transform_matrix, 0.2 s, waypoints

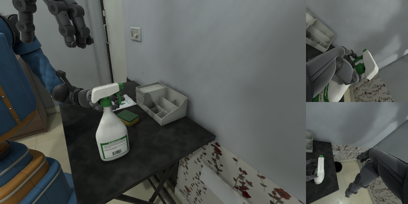R 553 -60 1152, 0 0 -100, 100 0 0, 96, tips 17 -13 122, 29 106 123, 6 107 125, -18 107 121. L 560 64 947, 72 -69 0, -69 -72 5, 39, tips 12 -23 123, 28 -94 124, 6 -64 126, -13 -40 59. Camera 784 -301 1178, -18 86 -48, 98 21 0
right matrix: -0.001 1.000 0.000 0.553 1.000 0.001 0.001 -0.060 0.001 0.000 -1.000 1.152; gripper: 0.096; thumb: 0.017 -0.013 0.122; index: 0.029 0.106 0.123; middle: 0.006 0.107 0.125; ring: -0.018 0.107 0.121
left matrix: 0.035 -0.694 0.720 0.560 0.037 -0.719 -0.694 0.064 0.999 0.051 0.000 0.947; gripper: 0.039; thumb: 0.012 -0.023 0.123; index: 0.028 -0.094 0.124; middle: 0.006 -0.064 0.126; ring: -0.013 -0.040 0.059

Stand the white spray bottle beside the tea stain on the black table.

right matrix: -0.001 1.000 0.000 0.552 1.000 0.001 0.000 -0.060 0.000 0.000 -1.000 1.152
left matrix: 0.039 -0.693 0.720 0.560 0.038 -0.718 -0.694 0.064 0.998 0.055 -0.002 0.945; gripper: 0.024; thumb: 0.017 -0.032 0.122; index: 0.027 -0.090 0.125; middle: 0.006 -0.061 0.124
